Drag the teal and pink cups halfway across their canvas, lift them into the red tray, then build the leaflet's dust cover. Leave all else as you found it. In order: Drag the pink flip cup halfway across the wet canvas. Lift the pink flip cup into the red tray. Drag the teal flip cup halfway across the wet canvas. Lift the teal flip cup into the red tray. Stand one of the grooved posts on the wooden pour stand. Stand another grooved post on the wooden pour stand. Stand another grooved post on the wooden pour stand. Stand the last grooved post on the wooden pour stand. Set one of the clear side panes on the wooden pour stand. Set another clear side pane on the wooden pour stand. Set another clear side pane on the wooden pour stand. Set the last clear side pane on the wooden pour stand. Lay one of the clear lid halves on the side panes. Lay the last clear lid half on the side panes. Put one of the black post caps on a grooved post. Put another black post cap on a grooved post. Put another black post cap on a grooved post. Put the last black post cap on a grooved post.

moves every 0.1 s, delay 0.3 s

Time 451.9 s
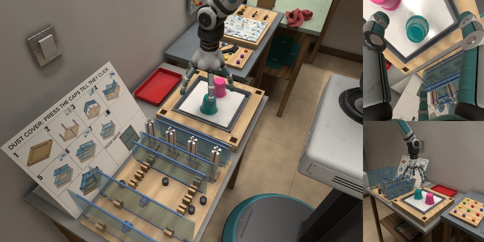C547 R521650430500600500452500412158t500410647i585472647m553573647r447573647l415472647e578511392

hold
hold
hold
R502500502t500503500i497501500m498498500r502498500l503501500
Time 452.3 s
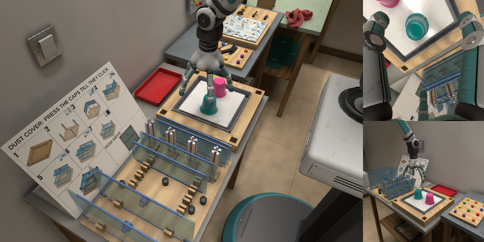C547 R521650430500600500452500412158t500410647i585472647m553573647r447573647l415472647e577511392

R503500503t500506500i494502500m496495500r504495500l506502500
R505501506t500509500i491503500m495493500r505493500l509503500
R506502510500501500500t500510500i491503500m494492500r506492500l509503500
R507503513t500509500i490503500m494492500r506491500l510503500
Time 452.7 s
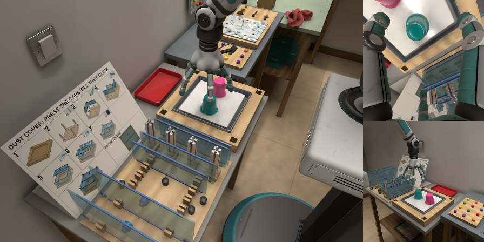C547 R521650431500600500452500412157t500414647i582473647m551570647r449570647l418473647e577511392

R508504514500501500500t500507500i490503500m494491500r506491500l510503500
R508504514t500505500i490503500m494491500r506491500l510503500
R508503514500501500500t500505500i490504500m494491500r506491500l510504500
R508503513t500506500i490504500m494491500r506491500l510504500
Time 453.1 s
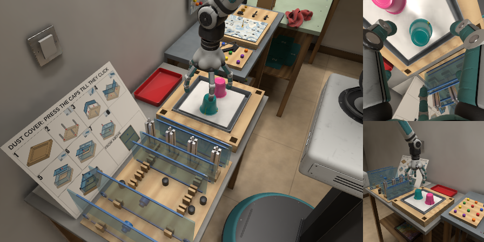C547 R524652436500600500451500413129t500426647i568478647m542558647r458558647l432478647e577512395

R509504514500501500500t500507500i490504500m494491500r507491500l510503500
R508504514t500508500i489503500m493491500r507491500l511503500
R508504514500501501500t500509500i496501500m497496500r503497500l504501500
R508503514t500509500i496501500m497496500r503496500l504502500
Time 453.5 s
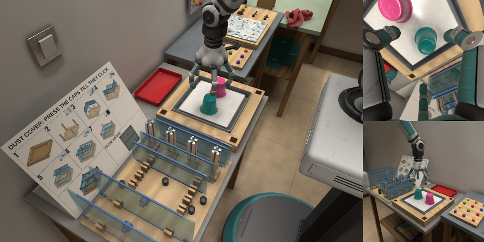C547 R527653441500600500450500413109t500433647i557482647m536549647r465548647l443482647e578513398

R509503514501501500500t500509500i496501500m498497500l504501500
R508504514t500500499i498501499m499498499l502501499
R508504514500501500500t500510498i482506496m489485496r511485496l518506496
R508504514500501500500t500502500i499500500m499499500r501499500l501500500
